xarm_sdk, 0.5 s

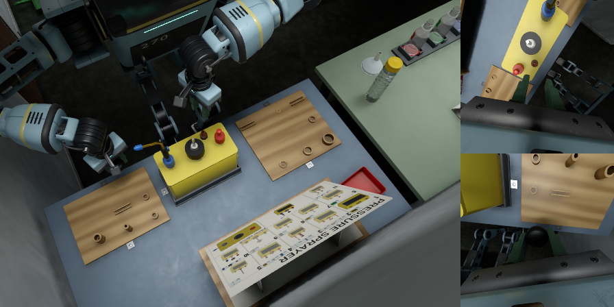R 379 -329 163, 0 2 -100, 32 -95 -2, 40. L 421 -46 318, 3 -8 -100, -96 -28 0, 32. Base. Camera 895 -215 1141, -35 20 -92, 49 87 0
right.set_servo_cartesian([379.3, -328.6, 162.6, -178.7, -0.4, 18.8])
right.set_gripper_position(309)
left.set_servo_cartesian([421.3, -45.8, 318.2, -179.8, -5.1, -73.5])
left.set_gripper_position(248)
base.move(0.0, 0.0, 0.0)

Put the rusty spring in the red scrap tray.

right.set_servo_cartesian([379.3, -328.6, 162.5, -178.7, -0.3, 18.8])
right.set_gripper_position(239)
left.set_servo_cartesian([408.4, -44.4, 282.7, -180.3, -17.4, -25.9])
